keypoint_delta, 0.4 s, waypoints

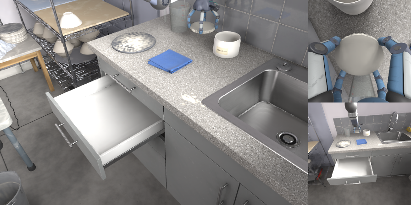R 224 558 1287, 1 100 0, -97 1 25, 119, tips 0 -69 147, 67 0 147, 0 66 147, -67 -1 147. Base. Camera 1555, -3 64 77, 100 5 0

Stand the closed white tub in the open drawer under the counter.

R548471438480500488518499508t500536498i447500490m500448490r553502490 B500500500
